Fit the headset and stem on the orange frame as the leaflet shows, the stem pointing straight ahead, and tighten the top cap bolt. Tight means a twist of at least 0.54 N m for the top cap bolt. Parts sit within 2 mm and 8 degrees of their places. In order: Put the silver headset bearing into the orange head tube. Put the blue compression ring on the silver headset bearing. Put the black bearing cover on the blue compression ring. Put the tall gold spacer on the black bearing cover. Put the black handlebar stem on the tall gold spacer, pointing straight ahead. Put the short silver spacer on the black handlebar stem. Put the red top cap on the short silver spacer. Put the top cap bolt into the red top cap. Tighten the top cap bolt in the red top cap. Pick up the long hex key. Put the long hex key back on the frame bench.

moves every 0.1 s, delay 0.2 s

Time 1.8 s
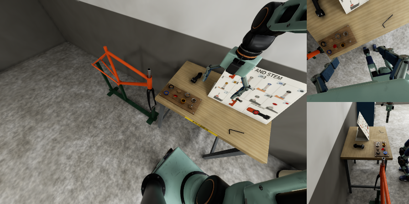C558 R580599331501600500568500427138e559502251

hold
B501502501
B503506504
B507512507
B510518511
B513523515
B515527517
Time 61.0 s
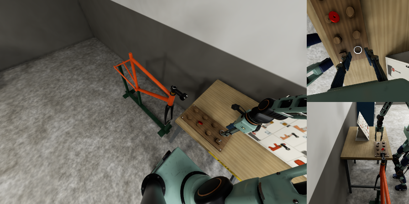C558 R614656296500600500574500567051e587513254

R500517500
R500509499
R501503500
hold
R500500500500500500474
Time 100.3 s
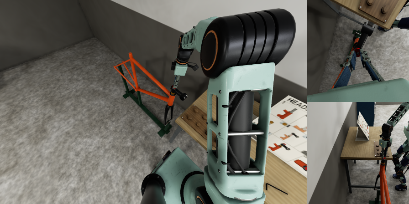C558 R539634371500600500497500400017e535525292

R500500500500439501500
R500500500500440501500
R500500500500441500500
R499500500500440500500
R500500500500440501500
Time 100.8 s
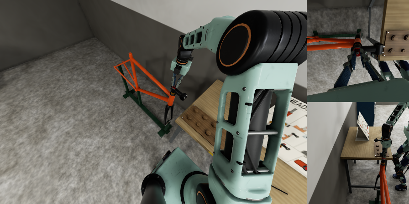C558 R539634371500600500588500453017e543525292

R501500500500440501500
R500500499501439500500
R499500499501440500500
R500500500500441500500
R501500501500441500500
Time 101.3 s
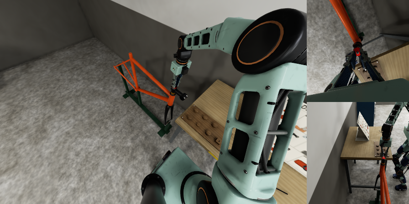C558 R539634370500600500580500560017e552526293

R500500500500441501500
R499500499500440501500
R500500500500440500500
R500501500500440500500
R500500500501439500500
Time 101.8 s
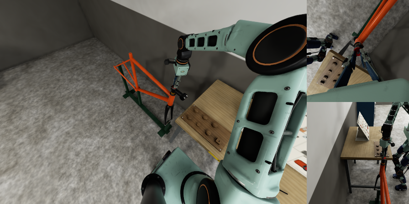C558 R539634370500600500483500598017e561528293

R500500500501441501500
R500500500500440500500
R500500500500446500500
R500500500500456500483
R500500500500473501500
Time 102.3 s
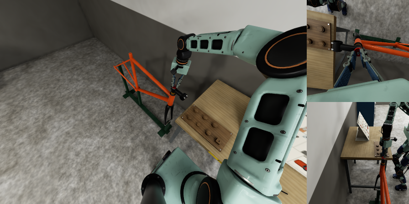C558 R539634371500600500404500528017e569533294

R500500500500490500500
R500500500500498500500
hold
hold
hold
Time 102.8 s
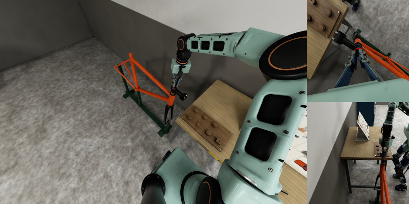C558 R539634371500600500400500495009e572535295

hold
hold
R500500501
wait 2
R500500501500514500500
R500500501500529500500
R500500501500544500500
R500500501500555499500
R500500501500559499500
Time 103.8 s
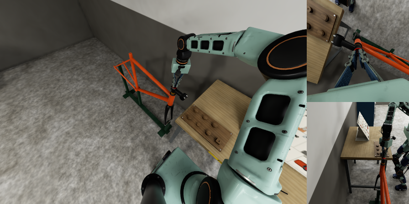C558 R539634371500600500401500515009e571534295

R501500500500560499500
R501500500500559499500
R501500500499560499500
R501500500499560499500
R502500500499560499500
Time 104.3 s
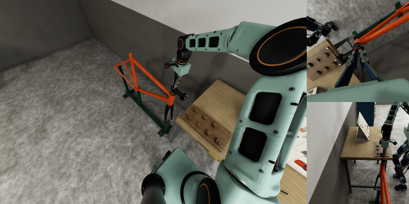C558 R539634371500600500466500594009e563529293

R502500499499560499500
R502500499499561499500
R501500499499560499500
R501500498499560500500
R501500498499560500500
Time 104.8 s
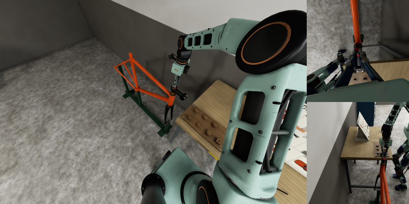C558 R539634371500600500570500572009e554526293

R501501498499559499500
R501501498499559499500
R500501498499560500500
R500501498499561500500
R500501498499560499500
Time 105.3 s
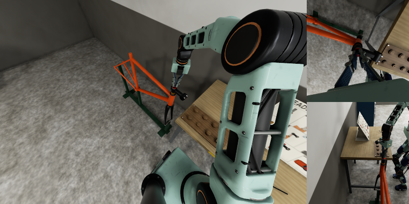C558 R539634371500600501595500469009e545525292

R500501499499560500500
R499501499499560500500
R499501499499561500500
R499501499499560499500
R499501500499559499500
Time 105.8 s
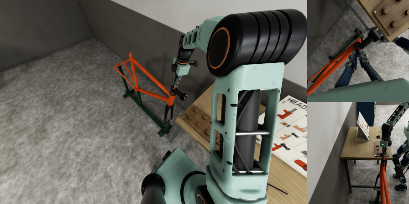C558 R539634371500600500513500401009e537525292

R499501500500560500500
R500501500500561500500
R500501501500559500500
R500501501500551499500
R500501501500541499500
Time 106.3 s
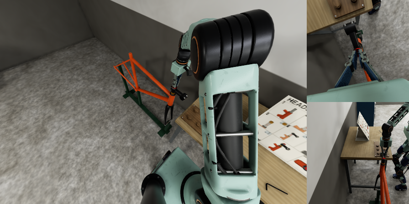C558 R539634371500600500416500445009e528526292

R500501501500524500500
hold
hold
hold
R501501501500500500510
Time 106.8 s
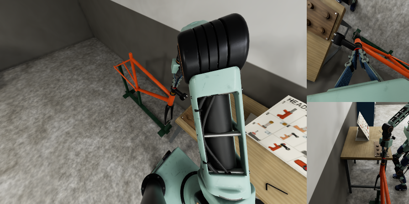C558 R539634371500600500400500503009e523528292

R501501501500500500508
hold
hold
R500499500500492500500
R500500500500479500500
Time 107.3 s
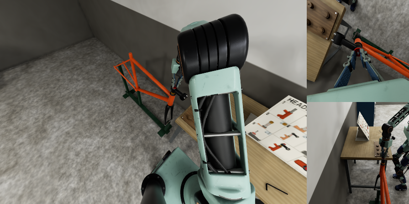C558 R539634371500600500400500503017e523528292

R500500500500465500500
R500500500500451500500
R500499500500443500500
R500500500500440500500
R500500500500440501500
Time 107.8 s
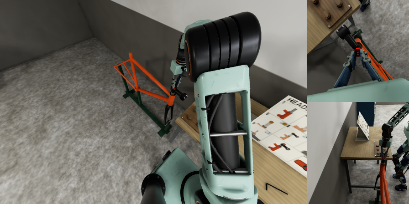C558 R539634371500600500411500455017e527527292

R500500500500440501500
R500500500501440500500
R500500500501440500500
R500500500500441500500
R500500500500441500500
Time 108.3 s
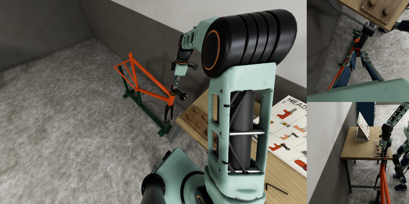C558 R539634371500600500502500400017e536525292

R499500500500439501500
R500500500500440501500
R501500500500441500500
R500500499500441500500
R499500499500440500500
